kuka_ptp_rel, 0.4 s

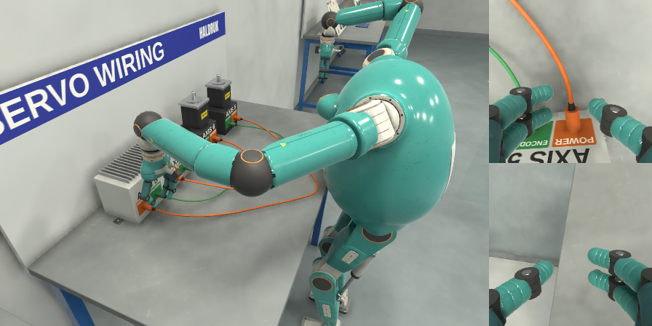R joints 66 127 -61 123 114 -77 -87, 269 -470 194, 0 0 -100, -23 97 0, 32, tips 0 -25 146, 12 24 147, -12 24 146. L joints 65 74 -49 78 86 -90 -81, 520 440 100, 6 -1 -100, 14 99 0, 32, tips 0 25 145, 12 -24 147, -12 -24 146. Torso joints 480. Base. Camera 20 980 699, 33 -75 -57, -92 -40 0

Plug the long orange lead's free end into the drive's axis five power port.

R: GRIP(31.6)
L: PTP_REL {A1 -6.02, A2 15.75, A3 6.34, A4 19.83, A5 9.62, A6 -1.27, A7 6.84}
L: GRIP(31.9)
